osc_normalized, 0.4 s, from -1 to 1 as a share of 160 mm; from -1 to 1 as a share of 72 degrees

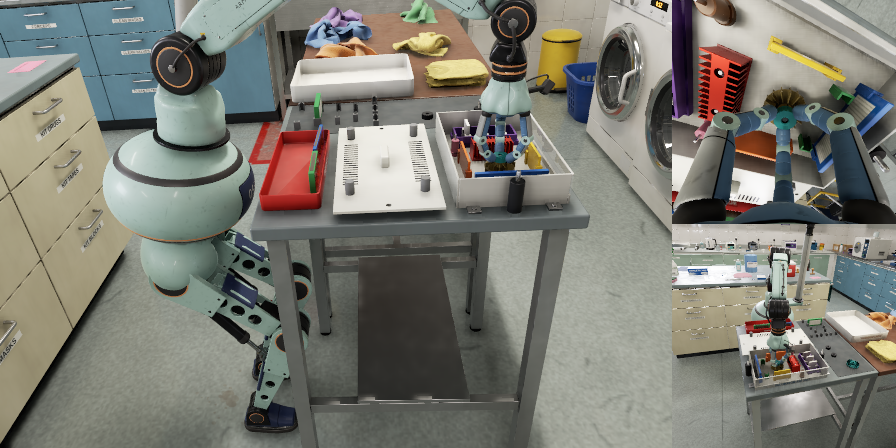R 571 -174 44, 0 0 -100, -18 -98 0, 21, tips 0 -18 146, 16 10 147, -16 8 146. Base. Camera 276 -1119 513, -3 84 -54, 100 -1 -7

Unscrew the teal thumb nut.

[0.001, 0.001, -0.004, -0.001, 0.000, 0.708, 0.92, 0.000, 0.000, 0.000, 0.000, 0.000, 0.000, 0.008, -0.001, -0.001, 0.000, 0.000, 0.000]
